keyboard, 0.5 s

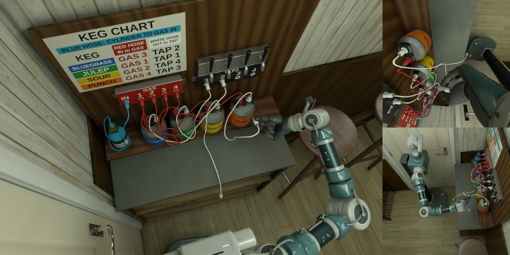R 265 939 464, -93 18 33, 12 97 -20, 9, tips 15 32 124, 24 56 125, 6 57 125, -10 43 56, -22 42 51. Base. Camera 2057, 0 91 42, 100 0 0

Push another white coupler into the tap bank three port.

> a24 r5 w101 i9 q5 l3 x9
